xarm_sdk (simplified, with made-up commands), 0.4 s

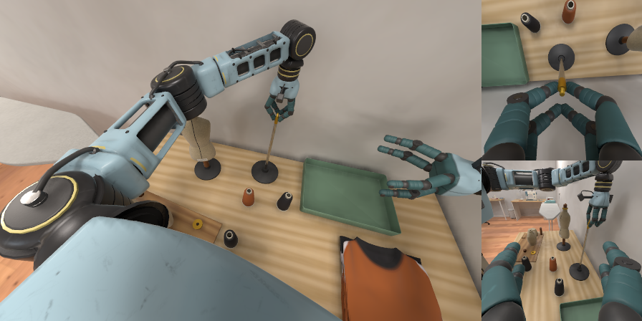R 462 -164 424, -7 97 -22, 100 8 3, 112, tips 19 -66 131, 19 66 131, -19 66 131, -19 -66 131. L 589 140 361, 0 1 -100, -14 99 1, 4, tips 19 11 129, 19 -10 130, -19 -5 130, -19 4 130. Base. Head 29 54. Camera 120 34 729, 51 28 -81, 48 -88 0
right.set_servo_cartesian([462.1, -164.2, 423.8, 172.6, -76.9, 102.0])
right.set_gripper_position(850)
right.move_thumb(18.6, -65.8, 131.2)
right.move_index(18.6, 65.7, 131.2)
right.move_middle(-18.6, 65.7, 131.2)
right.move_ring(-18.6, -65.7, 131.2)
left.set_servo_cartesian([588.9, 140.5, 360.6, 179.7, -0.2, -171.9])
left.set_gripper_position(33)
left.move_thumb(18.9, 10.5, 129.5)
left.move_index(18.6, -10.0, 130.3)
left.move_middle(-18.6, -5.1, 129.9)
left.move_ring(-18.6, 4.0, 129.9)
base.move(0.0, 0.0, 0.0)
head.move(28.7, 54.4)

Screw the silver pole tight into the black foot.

right.set_servo_cartesian([461.5, -164.4, 424.0, 172.1, -76.9, 102.5])
left.set_servo_cartesian([587.7, 139.0, 361.9, 179.6, -0.3, -175.0])
left.set_gripper_position(0)
left.move_thumb(18.8, -9.4, 118.0)
left.move_index(18.6, 21.3, 108.3)
left.move_middle(-18.6, 23.8, 107.4)
left.move_ring(-18.6, -25.4, 106.5)
head.move(28.8, 54.4)
